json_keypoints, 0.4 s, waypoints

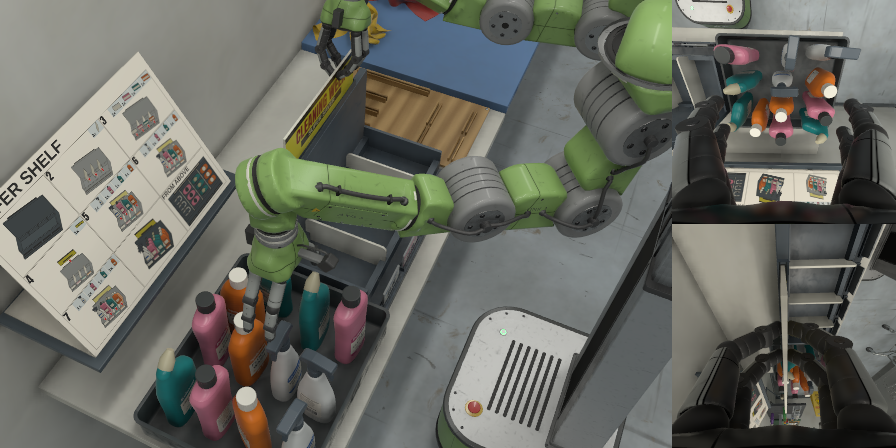R 615 -23 321, -2 30 -95, -100 -1 2, 0, tips 19 -7 146, 18 8 146, -18 8 146, -18 -7 146. L 462 502 345, 0 0 -100, 0 100 0, 126, tips 18 74 147, 18 -74 147, -18 -74 147, -18 74 147. Base. Camera 125 1020 1311, 26 -55 -79, -90 -43 0
{"right": {"points": [617.1, -59.4, 435.4, 624.8, -23.4, 320.7, 604.8, -23.6, 321.1], "thumb": [18.5, -6.7, 145.7], "index": [18.4, 8.4, 146.0], "middle": [-18.4, 8.4, 146.0], "ring": [-18.4, -6.9, 145.7]}, "left": {"points": [462.3, 501.9, 465.2, 462.3, 574.7, 345.0, 462.2, 428.6, 345.3], "thumb": [18.4, 74.0, 146.6], "index": [18.4, -74.1, 146.5], "middle": [-18.4, -74.1, 146.5], "ring": [-18.4, 74.1, 146.5]}, "base": [0.0, 0.0, 0.000]}

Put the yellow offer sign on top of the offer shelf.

{"right": {"points": [616.4, -53.9, 424.9, 624.4, -21.5, 309.1, 604.4, -21.7, 309.4], "thumb": [18.5, 8.2, 137.8], "index": [18.4, -13.5, 134.5], "middle": [-18.4, -13.0, 134.6], "ring": [-18.4, 13.5, 134.5]}, "left": {"points": [462.0, 502.0, 465.2, 461.9, 574.9, 345.1, 461.8, 428.8, 345.3]}, "base": [-0.1, 0.0, 0.000]}
